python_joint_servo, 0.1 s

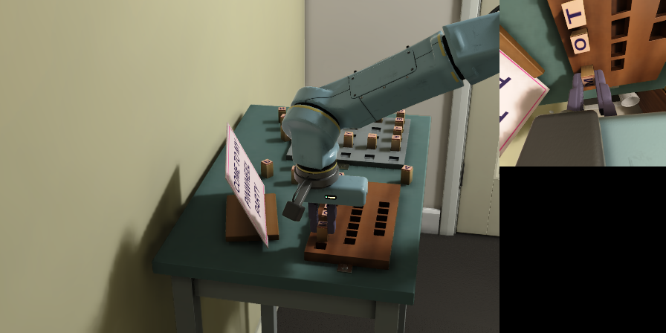R joints -54 56 -45 80 17 73 72, 582 286 864, -2 -7 -100, -100 -1 2, 16. Torso joints 468. Camera 405 1307 1516, 24 -85 -47, -97 -25 -4
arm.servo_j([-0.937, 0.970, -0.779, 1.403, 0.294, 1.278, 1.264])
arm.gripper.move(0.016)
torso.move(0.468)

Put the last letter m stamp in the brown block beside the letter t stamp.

arm.servo_j([-0.931, 0.995, -0.767, 1.408, 0.319, 1.247, 1.267])
arm.gripper.move(0.006)
